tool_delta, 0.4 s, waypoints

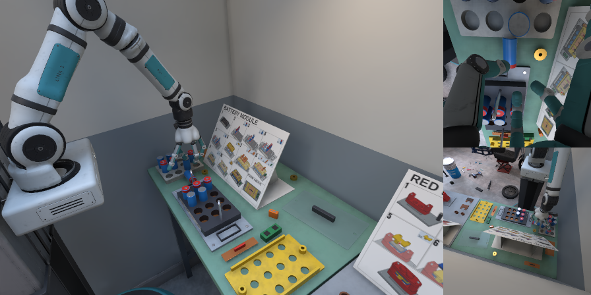R -182 541 891, 0 100 -1, 94 -1 -35, 46, tips 0 -31 147, 113 -37 129, 18 25 147, -19 25 147, -113 -37 129. Base. Camera 656, -5 49 87, 100 10 0

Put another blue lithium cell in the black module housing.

R546441515500501497501t500500500i499499500m500500500r500500500l500500500
